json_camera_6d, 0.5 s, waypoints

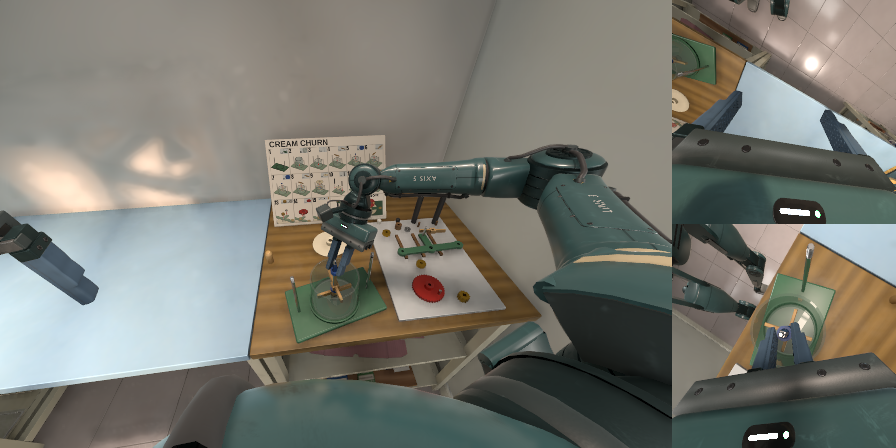R -1 99 515, -29 91 30, -78 -41 48, 20. L -323 87 219, 0 75 66, -91 27 -31, 110. Base. Camera 1410, 0 -75 -66
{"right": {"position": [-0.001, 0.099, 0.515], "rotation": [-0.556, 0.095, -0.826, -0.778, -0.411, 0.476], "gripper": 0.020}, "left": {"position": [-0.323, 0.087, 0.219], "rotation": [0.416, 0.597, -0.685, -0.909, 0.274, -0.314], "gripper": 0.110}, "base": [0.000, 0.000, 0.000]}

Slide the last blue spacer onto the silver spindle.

{"right": {"position": [0.000, 0.135, 0.547], "rotation": [-0.557, 0.096, -0.825, -0.777, -0.412, 0.476], "gripper": 0.000}, "left": {"position": [-0.323, 0.087, 0.219], "rotation": [0.417, 0.597, -0.685, -0.909, 0.274, -0.314], "gripper": 0.110}, "base": [0.000, 0.000, 0.000]}
